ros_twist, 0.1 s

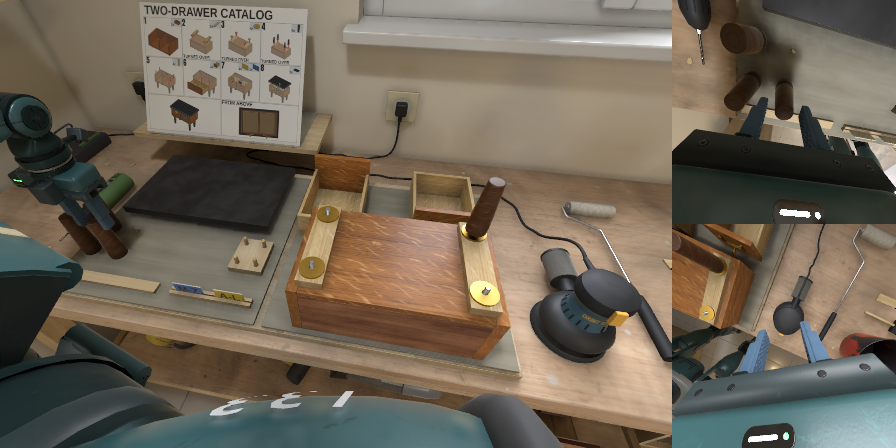R 534 -226 311, 18 24 -95, 79 -61 -1, 44. L 281 636 125, -1 0 -100, 26 -96 0, 44. Base. Head 26 45. Camera 102 36 541, 63 31 -71, 44 -90 0

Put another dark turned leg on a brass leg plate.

right_twist: {linear: {x: 0.000, y: 0.000, z: 0.000}, angular: {x: 0.00, y: 0.00, z: 0.00}}
right_gripper: {position: 0.044}
left_twist: {linear: {x: 0.000, y: 0.001, z: -0.064}, angular: {x: 0.04, y: -0.06, z: 0.00}}
left_gripper: {position: 0.044}
cmd_vel: {linear: {x: 0.000, y: 0.000}, angular: {z: 0.00}}
head: {pan: 0.00, tilt: 0.00}
